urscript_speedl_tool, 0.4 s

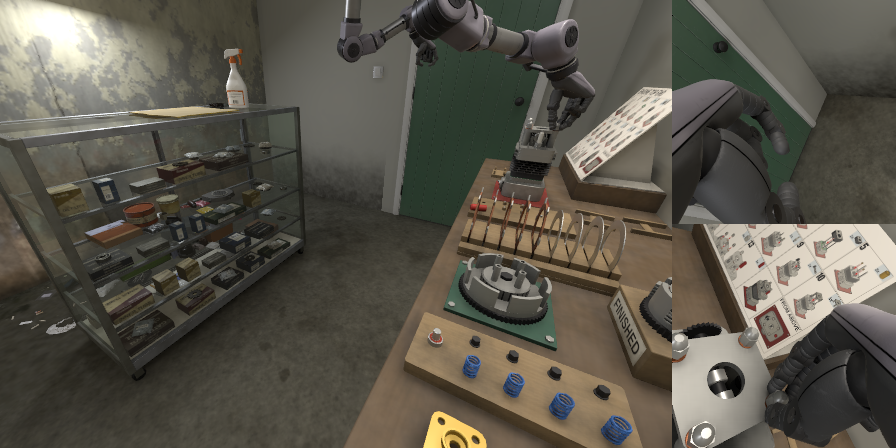R 630 111 837, -1 100 0, 99 1 15, 6, tips 14 34 124, 21 57 126, 5 54 125, -12 42 57, -27 39 52. L 425 -54 1535, 0 100 0, -94 0 -33, 13, tips 15 -27 109, 23 -66 110, 5 -43 74, -11 -40 66, -27 -37 59. Base. Camera 1143, 0 46 89, 100 -1 0

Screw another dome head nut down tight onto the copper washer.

speedl(in_tool([0.000, 0.002, -0.001, 0.00, 0.02, 2.12]), a=5) # right
rq_move(255) # right
set_thumb([0.000, 0.000, 0.000]) # right
set_index([0.000, 0.000, 0.000]) # right
set_middle([0.000, 0.000, 0.000]) # right
set_ring([0.000, 0.002, -0.003]) # right
set_little([0.000, 0.002, -0.002]) # right
speedl(in_tool([0.000, 0.000, 0.000, 0.00, 0.00, 0.00]), a=5) # left
rq_move(220) # left
set_thumb([0.000, 0.000, 0.000]) # left
set_index([0.000, 0.000, 0.000]) # left
set_middle([0.000, 0.000, 0.000]) # left
set_ring([0.000, 0.000, 0.000]) # left
set_little([0.000, 0.000, 0.000]) # left
set_base([0.000, 0.000, 0.000])
